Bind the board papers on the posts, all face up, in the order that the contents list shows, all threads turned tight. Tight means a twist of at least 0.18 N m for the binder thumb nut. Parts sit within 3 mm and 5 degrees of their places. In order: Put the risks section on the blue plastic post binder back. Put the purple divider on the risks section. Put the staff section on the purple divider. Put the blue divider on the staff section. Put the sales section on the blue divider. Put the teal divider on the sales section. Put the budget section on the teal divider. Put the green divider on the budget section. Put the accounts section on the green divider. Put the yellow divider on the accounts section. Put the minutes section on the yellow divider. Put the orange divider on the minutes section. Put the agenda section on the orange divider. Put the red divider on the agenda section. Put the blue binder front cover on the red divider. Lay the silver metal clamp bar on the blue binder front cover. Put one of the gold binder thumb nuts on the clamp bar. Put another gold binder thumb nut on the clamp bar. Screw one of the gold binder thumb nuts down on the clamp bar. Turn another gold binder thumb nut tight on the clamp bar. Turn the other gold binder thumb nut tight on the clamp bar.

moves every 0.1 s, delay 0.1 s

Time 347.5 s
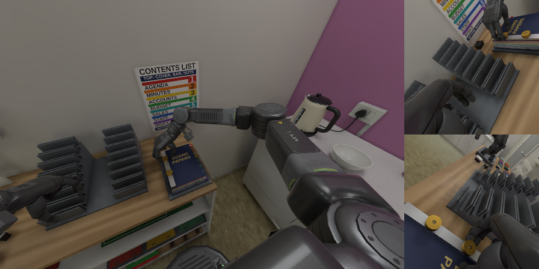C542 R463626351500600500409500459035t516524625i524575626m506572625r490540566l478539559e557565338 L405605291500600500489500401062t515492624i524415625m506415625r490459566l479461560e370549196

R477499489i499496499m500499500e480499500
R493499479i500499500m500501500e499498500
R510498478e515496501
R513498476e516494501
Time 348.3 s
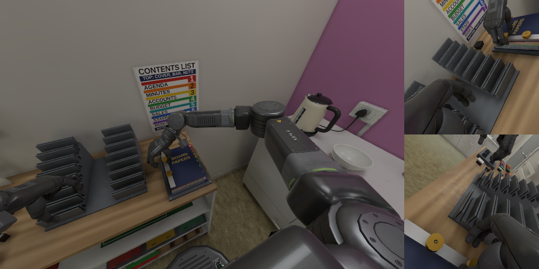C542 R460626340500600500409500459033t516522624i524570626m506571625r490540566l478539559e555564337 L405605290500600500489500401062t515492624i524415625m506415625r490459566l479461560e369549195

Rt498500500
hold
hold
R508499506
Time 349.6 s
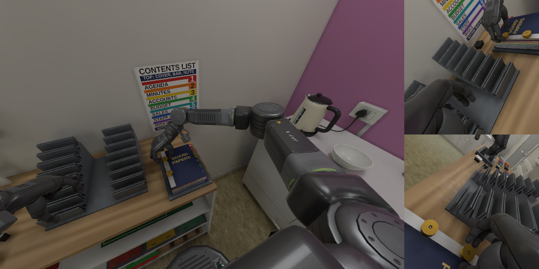C542 R462626347500600500409500459032t516523624i524570626m506571625r490540566l478539559e555565337 L405605291500600500489500401062t515492624i524415625m506415625r490459566l479461560e370549196

Rt499502500i500496500m500497500
Rt499504500i500494500m500495500
R502499499t500504500i500494500m500495500
Rt500504500i500494500m500495500
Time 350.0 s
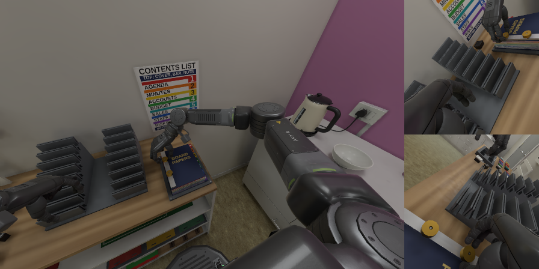C542 R461626347500600500409500459027t515525624i524567626m506568625r490540566l478539559e555565337 L405605291500600500489500401062t515492624i524415625m506415625r490459566l479461560e370549196

Rt500499500i500494500m500495500
Ri500499500m500495500
Rm500495500
Rt501510498i499494498m500498499
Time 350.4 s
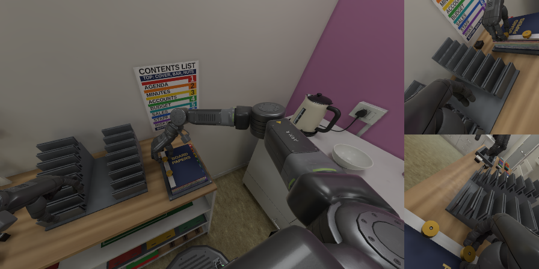C542 R461626346500600500409500459022t514525624i524562626m506562626r490540566l478539559e555565337 L405605291500600500489500401062t515492624i524415625m506415625r490459566l479461560e370549196

Rt502516496i499490497m500495497r500500497l501500497
hold
Rt502515496m499493497r500500497
Ri498490497r500500497l501501498
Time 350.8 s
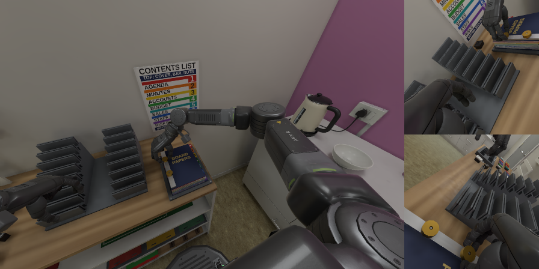C542 R462626346500600500409500459019t514528624i524561626m506561625r490540563l479539557e556565337 L405605291500600500489500401062t515492624i524415625m506415625r490459566l479461560e370549195

R501499499500501500500l501501498
R501499499500505500500r500500497l500500498
R502499500500510500500m500494497r500500497l500500498
R502499500500516500500
R501499500500520500500r500501497l500501498e508486501
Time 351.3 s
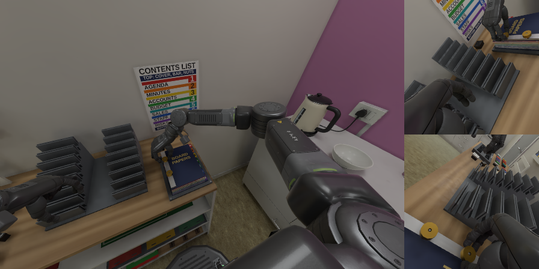C542 R462626346500600500406500466018t513527624i524561626m506561625r490540560l479540554e557564337 L405605291500600500489500401062t515492624i524415625m506415625r490459566l479461560e370549196

R501499500500523500500t505516496l500501498
R501499500500524501500t505515496
R501499500500524501500r500501499l500501499
R501499500500524500500
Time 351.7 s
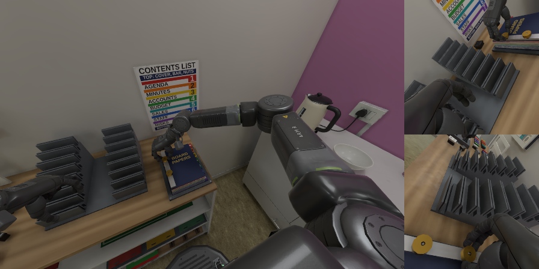C542 R461626347500600500400500495018t512528624i524560626m506561625r490541557l478541552e560558338 L405604291500600500489500401062t515492624i524415625m506415625r490459566l479461560e370549196

R501499500500525500500
R501499500500525500500t506515497m500494498r499502499
R501499500500524500500
R501499500500524500500
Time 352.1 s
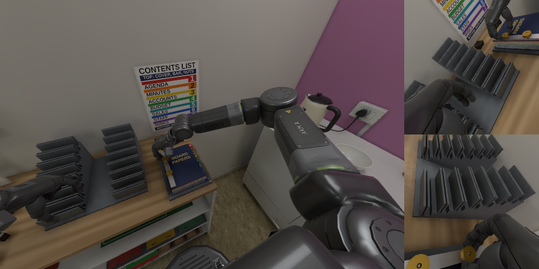C542 R462626347500600500404500528018t513527624i524560626m506561625r490542556l478542551e560553338 L405604291500600500489500401062t515492624i524415625m506415625r490459566l479461560e370549196

R501499500500524500500t506517495i498490496m499493497e494502500
R501499500500525500500t506519494i498489496m499492496
R501499500500525500500t507521493i498488496m500491496
R501499500500524501500
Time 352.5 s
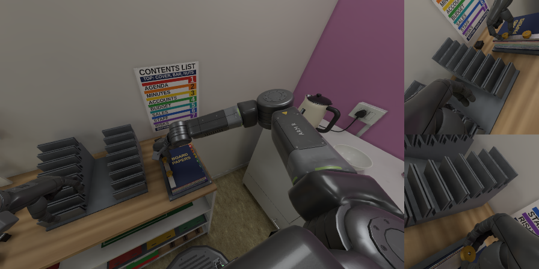C542 R461627347500600500418500557018t513528624i524561626m506561625r490543556l478542551e557555338 L405606291500600500489500401062t515492624i524415625m506415625r490459566l479461560e370549196

R501499500500518501500
R501499500500512500500i497487495
R501499499500509500500e493499501
R500499499500508500500
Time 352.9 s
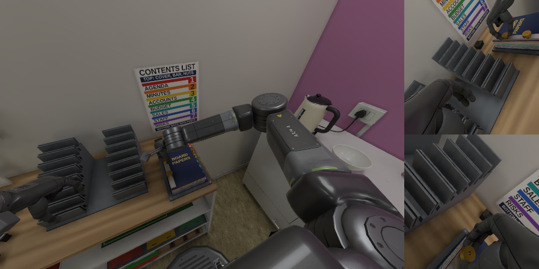C542 R461627347500600500435500576018t513528624i525560626m507561625r490543556l478542551e554558338 L405606291500600500489500401062t515492624i524415625m506415625r490459566l479461560e370549196

R501499499500508500500
R501498500500509500500
R501499500500514500500
R501499500500520500500
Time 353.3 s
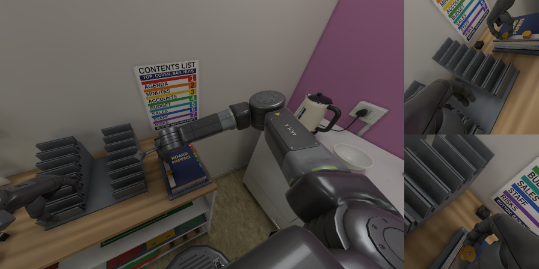C542 R462625347500600500444500583018t513528624i525560625m507561625r490543556l478542551e552556338 L405604291500600500489500401062t515492624i524415625m506415625r490459566l479461560e370549195

R501499499500523500500t508522493m499492497e481500499
R501499499500524500500
R501499500500524500500
R501499500499524500500
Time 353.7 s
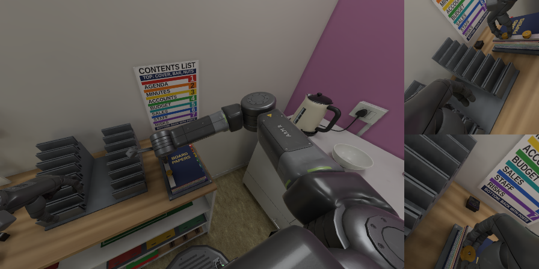C542 R462625347499600500471500596018t513528624i525560625m506561625r490543556l478542551e545557338 L405604291500600500489500401062t515492624i524415625m506415625r490459566l479461560e370549195

R501499500499524500500
R501499500500524500500
R501499500500524499500e478503495
R501499500500524499500
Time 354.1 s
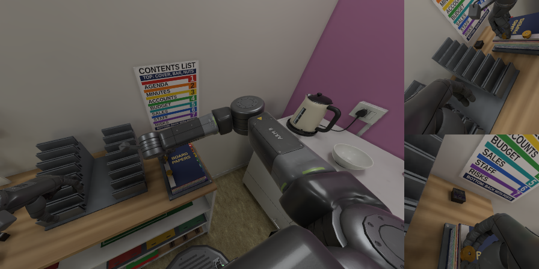C542 R462625347499600500503500600018t514528624i525560625m506561625r490543556l478542551e538560337 L405604291500600500489500401062t515492624i524415625m506415625r490459566l479461560e370549196

R501499500500525500500
R501499500500525500500
R501499500500524500500
R501499500500524500500e480504493
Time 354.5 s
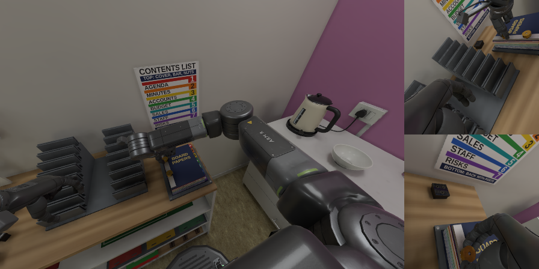C542 R462626347500600500536500593018t514528624i525560625m506561625r490543556l478542551e530563335 L405605291500600500489500401062t515492624i524415625m506415625r490459566l479461560e370549196

R501499500500524500500e482496494
R501499500500524500500t509522493e480493493
R501499500500524500500e481491493
R502499500499524500500e483493493
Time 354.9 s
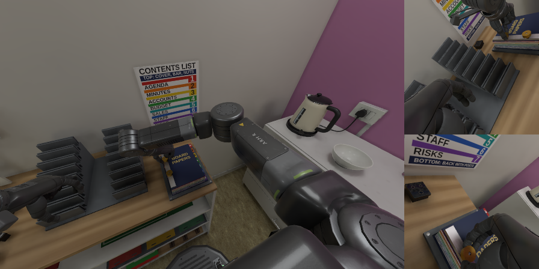C542 R462626347500600500564500577018t514528624i525560625m506561625r490543556l478542551e522562332 L405605291500600500489500401062t515492624i524415625m506415625r490459566l479461560e370549196

R501499500500520500500e486493494
R501499500500516500500e487493494
R501499500500509500500
Rt503518494i497489496m500493497
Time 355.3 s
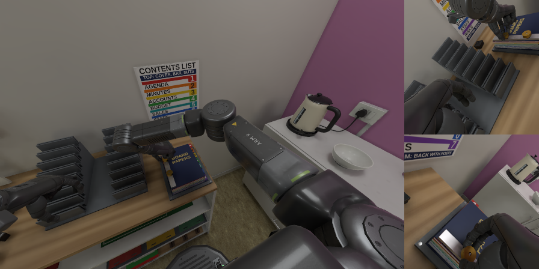C542 R462626347500600500583500556017t518529624i524559625m506561625r490543556l478542551e517559330 L406605291500600500489500401062t515492624i524415625m506415625r490459566l479461560e370549196

Rt503520493i497488495m499491496
Rt502520493
hold
Rt501510497i499494498m500496498
Rt501500500i500500501m501500500
Rt501499500i500501500m501501500
Rt501499500i500501500m500501500
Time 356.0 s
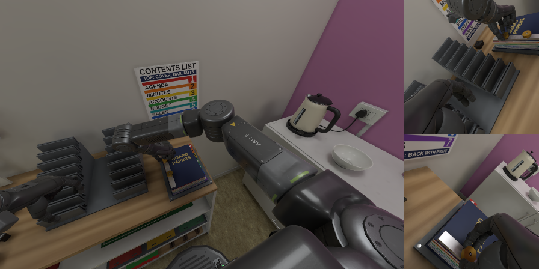C542 R462626347500600500584500554019t518527624i524561626m506563625r490543556l478542551e516559329 L406605291500600500489500401062t515492624i524415625m506415625r490459566l479461560e370549196

Rt500499500i500502499m500502500
Rt500498500i500502500m500503500
Rt499495500i500509500m500506500r500498504l501498502
Rt498496500i499507500l500499502
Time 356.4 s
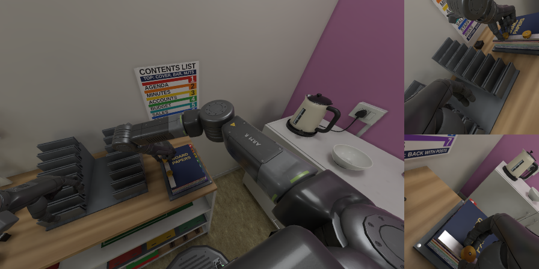C542 R462626347500600500585500553024t518526624i524563625m506566625r490543556l478542551e516559329 L406605291500600500489500401062t515492624i524415625m506415625r490459566l479461560e370549196

Rt498499500r500498507l501498506
Rt498501500i500501500l500500504
Rr500500504l500499502
Rl500500502
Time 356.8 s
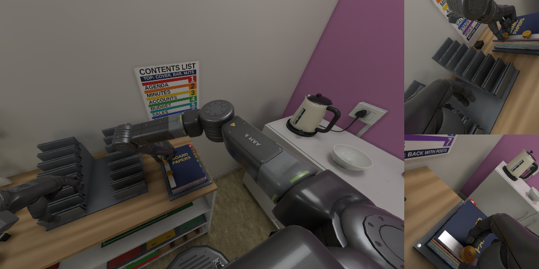C542 R462626347500600500585500553031t516523624i524570625m506570625r490541563l478540556e516559329 L406605291500600500489500401062t515492624i524415625m506415625r490459566l479461560e370549196

R502499499500495501500r500500502
R502499499500485501500
R502498500500472500500l501500501
R501498500500459500500r500500501e522484510
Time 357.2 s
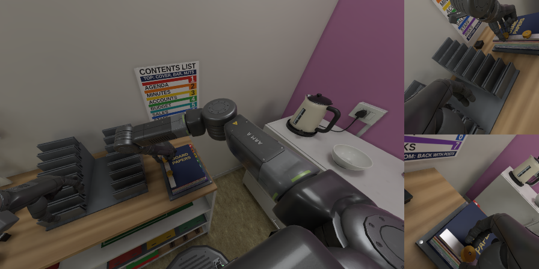C542 R462626347500600500577500564031t515524624i524570625m506570625r490541565l478540558e518559330 L406605291500600500489500401062t515492624i524415625m506415625r490459566l479461560e370549196

R501499500500450500500l500500501
R501499500500447500500
R501499499500446500500e538484510
R501499499500447501500
